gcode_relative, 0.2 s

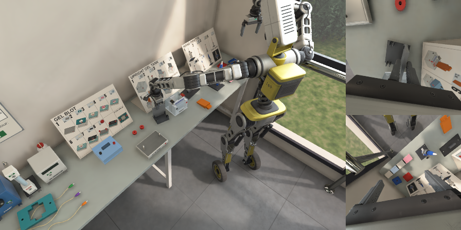R 398 -68 436, 0 0 -100, 0 100 0, 110. L 244 671 101, -1 0 -100, 99 17 -1, 16. Base. Camera -739 905 1163, 62 -22 -75, -34 -94 0

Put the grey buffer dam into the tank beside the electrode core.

T2 G91 G1 X0.5 Y-0.3 Z0.2 A0.0 B0.0 C0.0 S0.1
